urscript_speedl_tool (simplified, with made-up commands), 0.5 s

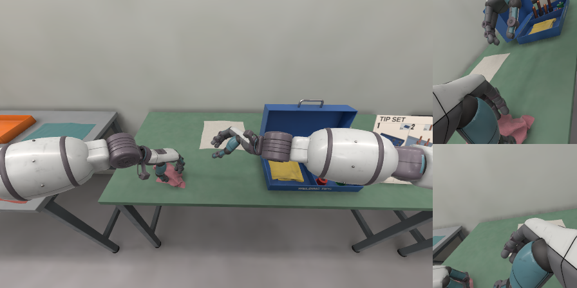R -1 474 465, -76 64 1, 0 0 100, 45, tips 21 25 153, 30 91 155, 6 91 154. L -188 578 415, 0 100 1, -67 1 -74, 42, tips 21 -27 153, 30 -89 154, 6 -89 154. Base. Head 0 44. Camera 645, 0 69 72, 100 0 0

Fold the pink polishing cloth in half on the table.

right: speedl(in_tool([0.000, 0.000, 0.000, 0.00, 0.00, 0.00]), a=5)
right: rq_move(158)
right: set_thumb([0.000, 0.000, 0.000])
right: set_index([0.000, 0.000, 0.000])
right: set_middle([0.000, 0.000, 0.000])
left: speedl(in_tool([0.000, 0.000, 0.025, 0.00, 0.00, 0.00]), a=5)
left: rq_move(164)
left: set_thumb([0.000, 0.000, 0.000])
left: set_index([0.000, 0.000, 0.000])
left: set_middle([0.000, 0.000, 0.000])
set_base([0.000, 0.000, 0.000])
set_head([0.00, 0.00])
